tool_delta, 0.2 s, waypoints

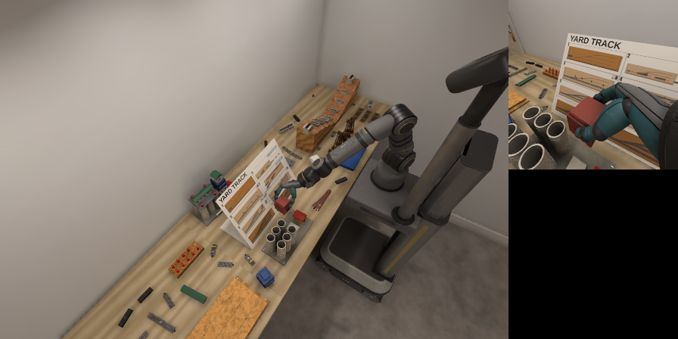R 52 917 595, -30 77 -57, -86 4 50, 52, tips 13 10 105, 18 77 107, 3 72 106. Base. Camera 1091, -6 76 65, 100 8 0

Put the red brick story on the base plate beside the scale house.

R507468504505502493485t499508499i500501500m500491499 B500500500
